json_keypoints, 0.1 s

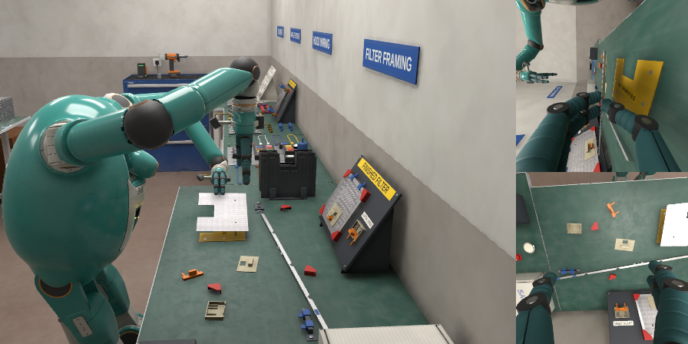R 449 -236 322, 0 0 -100, 0 100 0, 126, tips 0 -75 146, 12 74 147, -12 74 147. L 374 235 86, 2 -98 -17, -3 17 -98, 0, tips 0 6 145, 12 -7 146, -12 -7 146. Base. Camera 410 -1377 676, 6 95 -30, 100 -6 0
{"right": {"points": [448.8, -236.0, 442.0, 448.8, -309.3, 322.1, 448.6, -163.2, 321.8], "thumb": [0.0, -74.9, 145.6], "index": [11.5, 73.6, 146.7], "middle": [-11.5, 73.6, 146.7]}, "left": {"points": [371.6, 352.8, 106.8, 373.3, 236.3, 76.2, 373.9, 232.9, 95.9], "thumb": [0.0, 6.3, 144.7], "index": [11.5, -6.9, 146.1], "middle": [-11.5, -6.8, 145.9]}, "base": [0.0, 0.0, 0.000]}

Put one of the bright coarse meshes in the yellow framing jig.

{"right": {"points": [448.6, -236.0, 442.0, 448.6, -309.2, 322.2, 448.4, -163.1, 321.9]}, "left": {"points": [370.3, 350.2, 105.8, 370.7, 234.5, 72.3, 371.0, 230.6, 91.9], "thumb": [0.0, -8.0, 137.2], "index": [11.5, 4.3, 140.8], "middle": [-11.5, 4.2, 140.9]}, "base": [-0.1, 0.1, 0.000]}
